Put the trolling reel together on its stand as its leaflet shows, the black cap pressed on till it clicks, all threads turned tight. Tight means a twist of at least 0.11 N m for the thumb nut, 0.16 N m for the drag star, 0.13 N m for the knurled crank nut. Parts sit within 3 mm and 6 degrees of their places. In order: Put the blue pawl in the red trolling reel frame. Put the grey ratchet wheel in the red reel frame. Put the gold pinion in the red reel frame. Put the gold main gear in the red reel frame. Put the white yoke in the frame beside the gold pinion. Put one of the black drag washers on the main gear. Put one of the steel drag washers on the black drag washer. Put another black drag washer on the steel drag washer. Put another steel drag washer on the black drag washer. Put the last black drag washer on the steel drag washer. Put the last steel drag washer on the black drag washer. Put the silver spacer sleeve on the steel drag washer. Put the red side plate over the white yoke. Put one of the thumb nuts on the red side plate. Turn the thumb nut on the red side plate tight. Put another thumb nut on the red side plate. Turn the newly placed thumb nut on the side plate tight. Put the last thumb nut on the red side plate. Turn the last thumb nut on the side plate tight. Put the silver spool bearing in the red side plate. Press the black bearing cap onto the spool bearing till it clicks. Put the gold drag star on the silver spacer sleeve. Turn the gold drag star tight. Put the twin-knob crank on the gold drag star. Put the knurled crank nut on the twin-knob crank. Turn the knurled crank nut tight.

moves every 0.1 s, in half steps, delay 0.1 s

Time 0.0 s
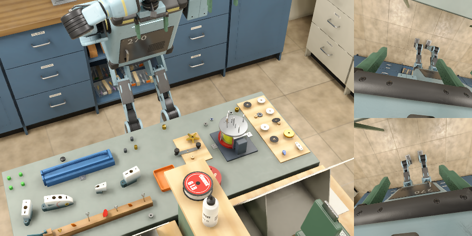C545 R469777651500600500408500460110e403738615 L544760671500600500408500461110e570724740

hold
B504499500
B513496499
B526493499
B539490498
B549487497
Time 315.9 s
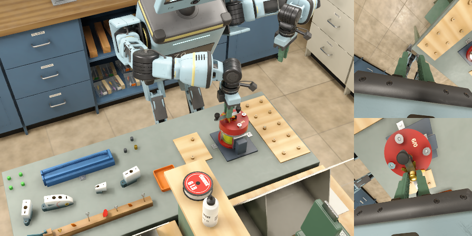C545 R543814568500600500523500403017e466759578 L605802637502600501435502424023e641770702

R500502500500400500506
R500502500500382500500
R500500500500382500500
R500498500500384500500
R499500498500384500500
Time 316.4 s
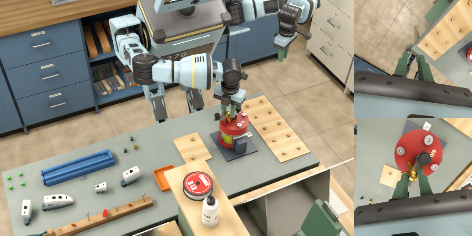C545 R543814568500600500596500471023e466764576 L605802637502600501435502424023e641770702

R499500498500384500500
R500500500500384500500
R501500502500384500500
R500500500500382500500
R500500500500382500500e499504498
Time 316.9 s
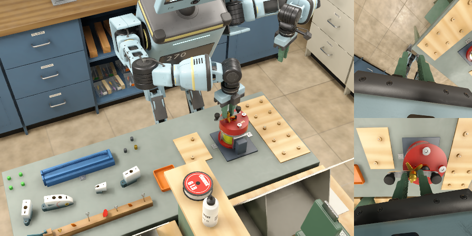C545 R543814568500600500568500574023e466768575 L605802637502600501435502424023e641770702

R502500499500384500500
R500498500500384500500
R500500500500384500500
R500500500500384500500
R500502500500382500500
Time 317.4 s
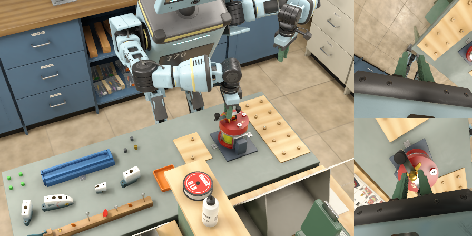C545 R543814568500600500464500593023e466770574 L605802637502600501435502424023e641770702

R500500500500382500500
R500500500500384500500
R500500500500386500500
R500500500500388500500
R500500500498390501500
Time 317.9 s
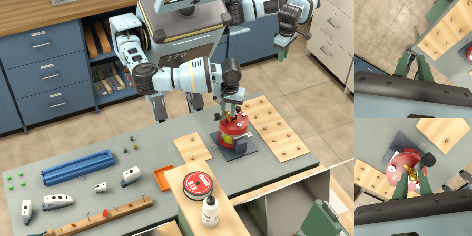C545 R543814568501600500400501509023e466773574 L605802637502600501435502424023e641770702

R500500500498390501500
R500500500501388502500
R500500500501392502477
R500500500500458500500e497478503
R500500500500550500500
